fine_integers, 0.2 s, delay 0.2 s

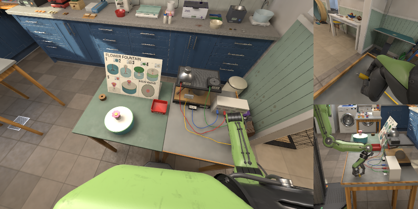R 337 -469 14, 11 -32 -94, -98 -19 -5, 0, tips 18 35 105, 18 58 107, 7 44 69, -10 41 61. Base. Camera 119 6 743, 54 5 -84, 10 -100 0
33651,-46876,1432,22567,-18716,4353,36,1769,3530,10503,1848,5754,10706,660,4378,6872,-979,4056,6098,0,0,0

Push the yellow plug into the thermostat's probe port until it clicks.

36526,-48004,3930,26639,-14699,5488,0,1847,3749,10379,1936,5376,10565,663,4381,6383,-979,4160,5628,-2,0,0
